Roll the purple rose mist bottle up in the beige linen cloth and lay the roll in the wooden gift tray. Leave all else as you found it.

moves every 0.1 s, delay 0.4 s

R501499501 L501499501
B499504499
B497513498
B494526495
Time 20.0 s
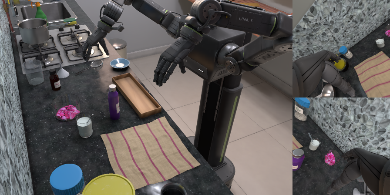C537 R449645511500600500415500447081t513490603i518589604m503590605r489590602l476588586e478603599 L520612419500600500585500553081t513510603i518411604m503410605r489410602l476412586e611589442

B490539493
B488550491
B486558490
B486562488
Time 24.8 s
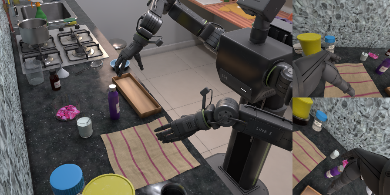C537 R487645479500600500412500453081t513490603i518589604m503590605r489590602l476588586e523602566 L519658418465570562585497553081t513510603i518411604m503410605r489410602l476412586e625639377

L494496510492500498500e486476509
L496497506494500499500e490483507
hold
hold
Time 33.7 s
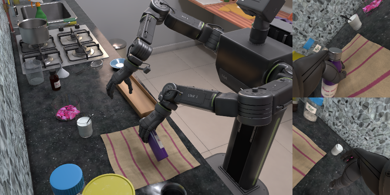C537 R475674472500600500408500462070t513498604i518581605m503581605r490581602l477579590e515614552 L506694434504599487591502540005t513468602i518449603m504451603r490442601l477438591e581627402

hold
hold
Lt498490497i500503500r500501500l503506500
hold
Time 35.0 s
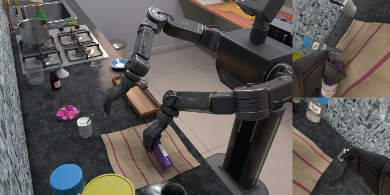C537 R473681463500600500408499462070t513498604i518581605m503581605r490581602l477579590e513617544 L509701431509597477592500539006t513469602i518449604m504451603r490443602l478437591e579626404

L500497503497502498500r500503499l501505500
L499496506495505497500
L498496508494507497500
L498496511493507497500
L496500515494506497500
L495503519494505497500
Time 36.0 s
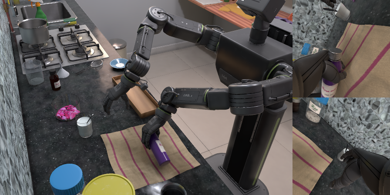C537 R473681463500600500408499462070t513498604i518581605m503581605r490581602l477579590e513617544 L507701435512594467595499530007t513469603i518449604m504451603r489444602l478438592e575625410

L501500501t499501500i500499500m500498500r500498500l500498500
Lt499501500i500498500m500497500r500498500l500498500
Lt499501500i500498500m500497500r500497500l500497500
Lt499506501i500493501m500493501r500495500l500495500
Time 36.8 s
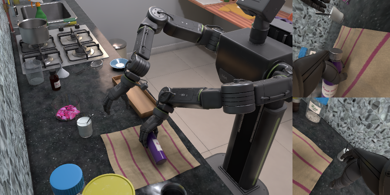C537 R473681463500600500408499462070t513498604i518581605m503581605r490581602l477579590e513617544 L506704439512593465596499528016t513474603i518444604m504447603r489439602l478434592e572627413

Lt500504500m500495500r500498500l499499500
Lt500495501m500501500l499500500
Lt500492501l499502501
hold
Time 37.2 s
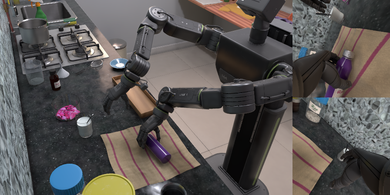C537 R473680463500600500408499462070t513498604i518581605m503581605r490581602l477579590e513617544 L506704439512593465596499528063t513501604i518425605m504426605r489424602l478423591e572627413

hold
hold
hold
hold
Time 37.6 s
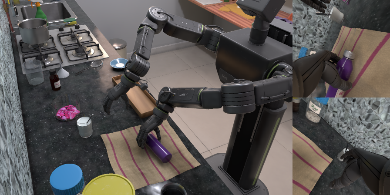C537 R473681463500600500408499462070t513498604i518581605m503581605r490581602l477579590e513617544 L506704439512593465596499528057t513496604i518426605m504426605r489426602l477424591e572627413

hold
hold
hold
hold
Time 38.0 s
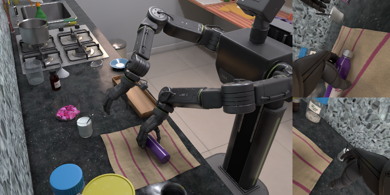C537 R473681463500600500408499462070t513498604i518581605m503581605r490581602l477579590e513617544 L506704439512593465596499528056t513495604i518426605m504426605r489426602l476425592e572627413

hold
L503499498501498501500
L504498495502495501500
L505498493503493502500
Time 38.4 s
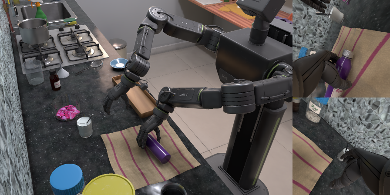C537 R473681463500600500408499462070t513498604i518581605m503581605r490581602l477579590e513617544 L506704439512593465596499528056t513495604i518426605m504426605r489426602l476425592e572627413

L506498492503492502500
L506498492503491502500
L506497492503491502500e503499496
L506497491503491502500e503499496
L506497491503491502500e503499496
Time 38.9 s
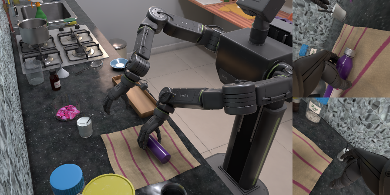C537 R473681463500600500408499462070t513498604i518581605m503581605r490581602l477579590e513617544 L507703437512594468594499535056t513495604i518426605m504426605r489426602l476425592e573628411

L506498491503491502500e503497497
L506498492503491502500t500497500i500503500m500503500r500502500l500503500e502495499
L506498493502492501500t500495500i500505500m500505500r500505500l500505500e502493500
L506498494502493501500t500495500m500505500e501493501
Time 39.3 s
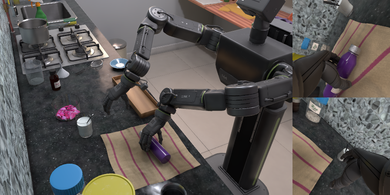C537 R473681463500600500408499462070t513498604i518581605m503581605r490581602l477579590e513617544 L509703434513595473590500544056t513495604i518426605m504426605r489426602l476425592e575627409

L504498496t500497500i500501500m500501500r500504500l500502500e501495501
Lt500490500i500505500m500502500
Lt500498500i500502500m500501500
Lt500492500i500505500m500503500r500505500l500505500
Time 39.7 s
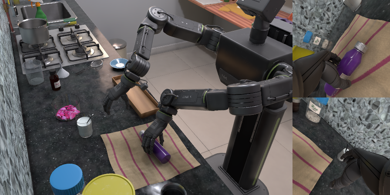C537 R473680463500600500408499462070t513498604i518581605m503581605r490581602l477579590e513617544 L510702432514596477585500553048t513491604i518430605m504430605r490429602l477429592e575625409

Lt501488498i499507499m500504499
Lt501481496i499510499m500505499
L501496500500502500500r500503499
L500494500500504500500t501479495i500512498m500508499l500504500
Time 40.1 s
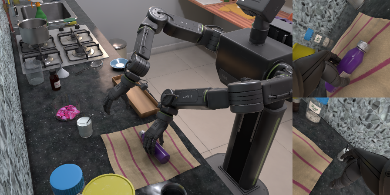C537 R473681463500600500408499462070t513498604i518581605m503581605r490581602l477579590e513617544 L511702431514597478584500554043t513487605i518432605m504432605r490432602l477431592e576624409

L499493500500507500500i500513498
L499495500500510501500
L499497500500511501500t500480495
L499498500500511500500
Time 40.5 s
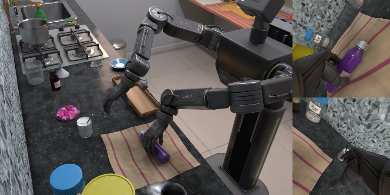C537 R473681463500600500408499462070t513498604i518581605m503581605r490581602l477579590e513617544 L511702431514596478585500552039t514485604i517433605m504433605r489434602l477435592e576624409

L499500500500510500500
L499503500500508500500t499485497i500509499m500505499r500502500
Lt500495500i500503500m500502500r500501500
L500502500t500501500i500499500m500499500r500499500l500499500
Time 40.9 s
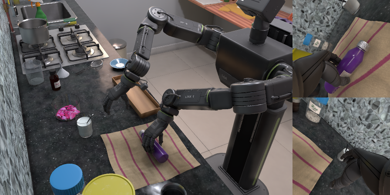C537 R473681463500600500408499462070t513498604i518581605m503581605r490581602l477579590e513617544 L510701431511597476591500542039t514485604i517434605m504434605r489434602l477438592e578623407

Lt500501500i500499500m500499500r500498500l500498500
Lt500501500i500498500m500498500r500497500l500497500
Lt500502500i500497500m500497500r500497500l500497500
Lt500506500i500494500m500494500r500494500l500493500
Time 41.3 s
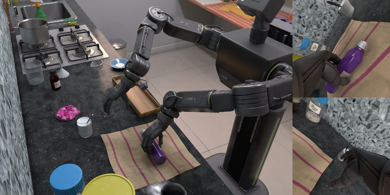C537 R473681463500600500408499462070t513498604i518581605m503581605r490581602l477579590e513617544 L509702431509596475593500536042t514487605i518433606m503433606r489434602l477438592e578624406

Lt499507500l500489500
Lt499505500i500497500m500497500
hold
hold
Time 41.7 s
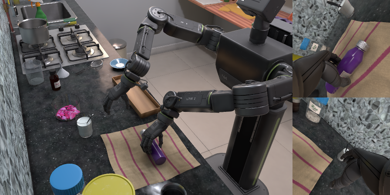C537 R473681463500600500408499462070t513498604i518581605m503581605r490581602l477579590e513617544 L509702431509597475593500536047t514490605i518429606m503430606r489430602l477434592e578624406

hold
R500505492 L501489500t500506500i500494500m500494500r500494500l500495498
R498512482 L499478498501500500500t500507500i500493500m500493500r500492500l500494497e505487499
R495523468 L494466489503500501500e511483495
R493531459 L487463477505500502500
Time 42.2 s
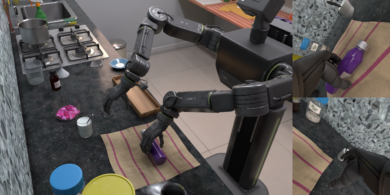C537 R473681463500600500408499462070t513498604i518581605m503581605r490581602l477579590e513617544 L509702431509597475593500536055t513495605i518427606m503427606r489427602l477425592e578624406

R493539458 L478473461508499503500
R494543463e504531456 L470488450511499505500
R497541477 L466502443512499506500
R499534488 L465509441512499506500
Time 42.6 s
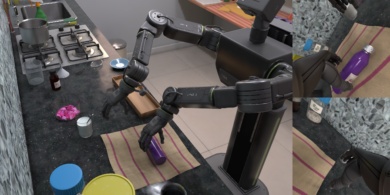C537 R472687455500600500408500462070t513498604i518581605m503581605r490581602l477579590e513622534 L507693428508597478593500536069t513501605i518420606m503420606r489419602l477422590e581619404

R500521497 L469518447511498506500
L475526457510498505500e491534499
L484530472
L492528486
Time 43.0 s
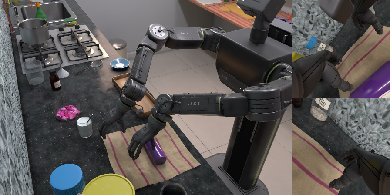C537 R470700445500600500408500462070t513498604i518581605m503581605r490581602l477579590e514631523 L496691411504600491593500537069t513502605i518420606m503420606r489419602l477422590e585625399

R502499501500499500500 L498520496
L500510500500500501500
hold
R501499501 L501500501
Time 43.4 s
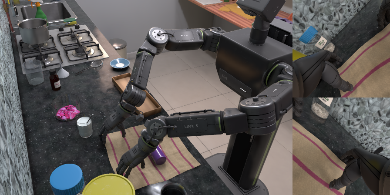C537 R470703444500600500408499462070t513498604i518581605m503581605r490581602l477579590e513632522 L489701399500600500592500538069t513502605i518420606m503420606r489419602l477422590e583634398

hold
hold
hold
hold
L501499502
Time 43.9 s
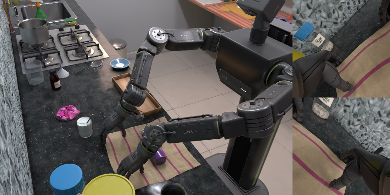C537 R470703444500600500408500461070t513498604i518581605m503581605r490581602l477579590e513632522 L489703399499600500592500538069t513502605i518420606m503420606r489419602l477422590e582636398

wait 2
R501502501 L502502502
R500506501 L502506501
R500509501 L502510501
R500510501500501501500 L501511501
R501509501 L501509501
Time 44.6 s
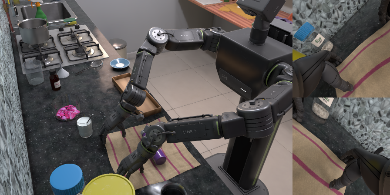C537 R470703444500600500408500461070t513498604i518581605m503581605r490581602l477579590e513632522 L489703400499600500592500538069t513502605i518420606m503420606r489419602l477422590e582636398

R501508501 L502508501m500499500
R501508501t500504500i500498500m500499500r500496500l500499500 L502506501t500499500m500501500r500504500l499500500
R502506502t500512501i500494501m500496500r500494500l500498501 L502504501500500499500t500491501i500504501m500504501r500506500l500502501
R503505502t501520500i500489501m500493500l500498501 L503504502t500483501i500509501m500507501
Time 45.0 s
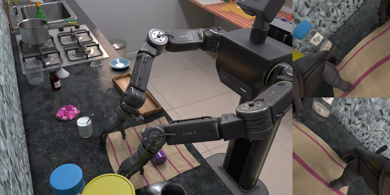C537 R470705444499600500408499461070t513498604i518581605m503581605r490581602l477579590e513634522 L489705400499600500592501539069t513502605i518420606m503420605r489419602l477422590e582637398

R503505503500500500500t501524499i500488500m500491500r500496500 L504504502t501478500i500512501m500508500
R502504503t502523499i500489500m500493500r500497500l500499500 L504505502m500507500r500502500
R502505502t502521497i500490499m500493500r500494500l500495500 L503505501t501483498i500507499m500505499r500503500l500502500
R502504502i500490499m500491500r500491500l500491500 L502504501t501484497i500507499m500506500r500506500l500505500
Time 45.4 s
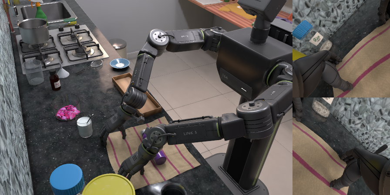C537 R471705445499600500408499462063t512502605i518576606m503579605r490576602l477576591e513634521 L489705400499600500592501539063t512498605i518422606m503421605r489424602l477424591e582638399

R503504502t500507499m500492500r500489500l499490500 L503504501t501484496i500510498m500509499r500509500l499509500
R505504502t499500500i500493499r500493500 L504503501t501489497i500510498m500510499r500512500l499511500
R506503503t499492502i500497500m500499500r500499500l500499500 L506503502t500498499m500508500r500511500l500510500
R506503503t499488502i500499500r500502500l500502500 L506502503t500503501i500505500r500507500l500506500
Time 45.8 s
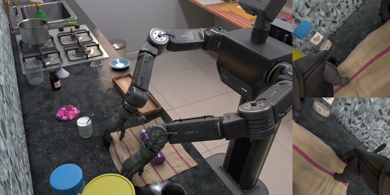C537 R471705445499600499408499462028t514527602i518567605m503568605r490568602l477569592e513634522 L491705401500600500592500539035t513479604i518432606m503430605r489429602l478428592e583637398

R506503503t499487502r500503500l500503500 L505501502t499508502i500500501m500500501r501500500l500499500
R505503503i500497500m500498500r500499500l500499500 L505502502t499510502i500497501r500497500
R505503503t499489501r500499500l500499500 L505503502t499509502m500498501r500496500l500496500
R505504503t500496501i500495500m500495500r500496500l500496500 L505503502t500505501i500501500m500501501r500501500l500501500
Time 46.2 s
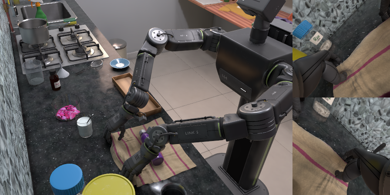C537 R472706446498600499408498462029t513524603i518565605m503566605r490564602l477566592e513633523 L491706401499600500592501539021t514473602i518440604m503439604r489440602l477438592e584637397

R505503503t501504500i500497500m500499500r500495500l500496500 L505504502t500502501i500501500m500500501l500503500
R504503503t501514498i500494499m500498500r500496500 L505504503t500494500i500504500m500502500r500505500l500506500
R504504503t502520495i499490498m500496499r500497500l500497500 L505504503t501486497i500507499m500503499r500504500
R504503502i499490498m500495499r500497500l500497500 L505504503t502481494i500511498m500506499r500504500
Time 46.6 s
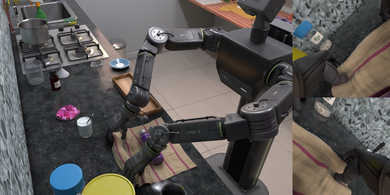C537 R473705446499600500408499462032t512519604i518563605m503563605r490564602l477565592e513633524 L493705401499600500592501539030t513480604i518438605m503437605r489437602l477435592e585636396

R504503502t501512496i500491498m500495499r500497500l500496500 L504503502t502482494i500510498m500506499r500504500l500503500
R505503502i500493499m500495500r500496500l500496500 L505503502m500505499l500503500
R505502503i500495499m500496500r500496500l500496500 L506502502i500506499m500504500r500504500l500504500
R506502503t500503499i500495499m500496500r500496500l500497500 L506502502t500497499m500503500l500504500
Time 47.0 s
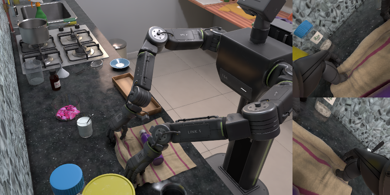C537 R475706447499600500408499462009t514536600i517556604m503559604r490559602l476561592e513633525 L494706402499600500592501539014t513469602i518443605m503441604r490442602l477441592e585636396

R505503503t500504499m500497500r500497500l501497500 L506503502t500496499i499506498m500503500r500503500
R505503503i500494499m500497500r500498500 L505503502i499506498m500503500r500503500l500503500
R505503503t500505499r500498500l500498500 L505503503t500495499i499507498
R505504503t500505498i500492498m500497499r500498500l500498500 L505503502i500508498m500503500r500502500l500502500
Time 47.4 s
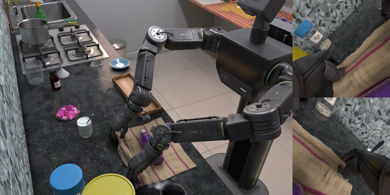C537 R476706447499600500408499462001t514540599i517552603m503555604r490554602l476556592e513632525 L495706402499600500592501539000t514460599i518449604m503446603r490447602l477445592e586636395

R505504503t500506498r500498500l500498500 L505504502t501495498
Rr500498500l500498500 L505504502t501494498i500509498r500502500l500502500
R504504502i499491498 Li500510497m500503499
Rm500497500l500499500
